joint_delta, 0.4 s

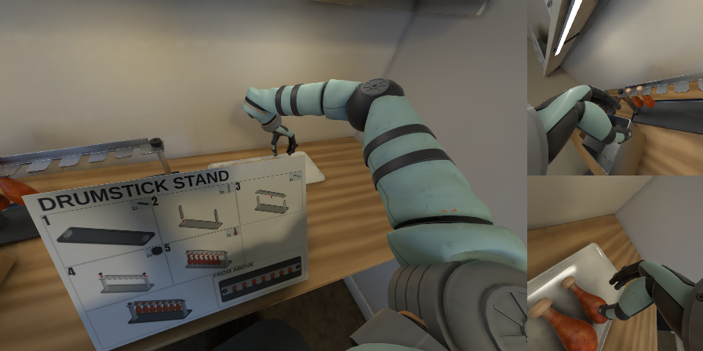R joints 108 55 -110 70 -131 125 -97, 568 -353 976, -14 2 -99, -16 -99 0, 38, tips 13 14 104, 20 64 105, 5 65 105. L joints 146 86 -107 127 -138 113 -108, 461 274 1182, 25 2 -97, -71 -68 -20, 36, tips 13 -15 104, 20 -64 105, 5 -64 105. Torso joints 220. Base. Head -27 36. Camera 152 -40 1347, 62 -37 -69, -45 -89 7

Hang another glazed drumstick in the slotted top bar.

R474493510497501479523499t500500500i500500500m500500499 L499499500499500499500501t501500500i500500500m500500500 B500500500
